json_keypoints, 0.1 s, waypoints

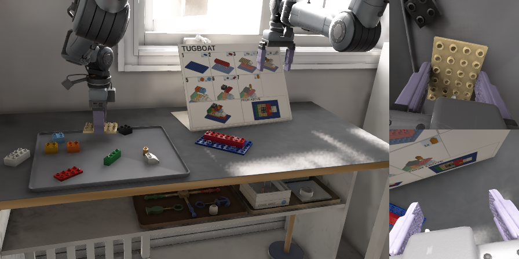R 486 -246 210, 0 0 -100, 0 -100 0, 94. L 425 350 51, 0 0 -100, -99 16 0, 63. Base. Camera -666 417 486, 88 -30 -38, -30 -95 6
{"right": {"points": [485.7, -245.7, 329.5, 485.7, -188.7, 209.5, 485.7, -302.7, 209.5]}, "left": {"points": [424.3, 350.4, 171.2, 384.0, 357.2, 51.1, 465.5, 343.7, 51.3]}, "base": [0.0, 0.0, 0.000]}

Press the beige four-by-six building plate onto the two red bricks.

{"right": {"points": [485.5, -246.2, 329.5, 485.6, -189.2, 209.5, 485.6, -303.2, 209.6]}, "left": {"points": [404.1, 257.2, 185.1, 369.3, 267.9, 65.1, 438.7, 246.3, 65.1]}, "base": [0.2, -0.6, 0.000]}
